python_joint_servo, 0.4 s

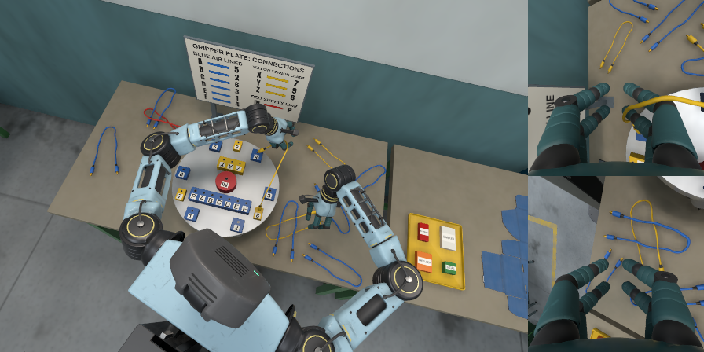R joints 85 32 -87 91 102 -103 27, 421 -122 965, -35 -5 -93, 77 55 -32, 17, tips 19 -17 131, 19 16 131, -19 16 131, -19 -17 131. L joints 72 37 -62 92 67 -73 60, 617 110 1032, 47 -32 -82, -88 -26 -40, 17, tips 19 17 131, 19 -16 131, -19 -16 131, -19 17 131. Torso joints 704. Base. Camera 58 -64 1939, 39 16 -91, 52 -85 7
right.servo_j([1.483, 0.559, -1.521, 1.595, 1.783, -1.800, 0.477])
right.gripper.move(0.017)
right.move_thumb(0.019, -0.017, 0.131)
right.move_index(0.019, 0.016, 0.131)
right.move_middle(-0.019, 0.016, 0.131)
right.move_ring(-0.019, -0.017, 0.131)
left.servo_j([1.262, 0.653, -1.090, 1.600, 1.171, -1.269, 1.043])
left.gripper.move(0.017)
left.move_thumb(0.019, 0.017, 0.131)
left.move_index(0.019, -0.016, 0.131)
left.move_middle(-0.019, -0.016, 0.131)
left.move_ring(-0.019, 0.017, 0.131)
torso.move(0.704)
base.move(0.000, 0.000, 0.000)

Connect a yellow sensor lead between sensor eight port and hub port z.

right.servo_j([1.461, 0.668, -1.505, 1.777, 1.807, -1.767, 0.613])
right.gripper.move(0.018)
right.move_thumb(0.019, -0.018, 0.131)
right.move_ring(-0.019, -0.018, 0.131)
left.servo_j([1.250, 0.651, -1.089, 1.666, 1.184, -1.280, 1.050])
left.gripper.move(0.016)
left.move_thumb(0.019, 0.016, 0.131)
left.move_index(0.019, -0.017, 0.131)
left.move_middle(-0.019, -0.017, 0.131)
base.move(0.023, -0.014, 0.052)
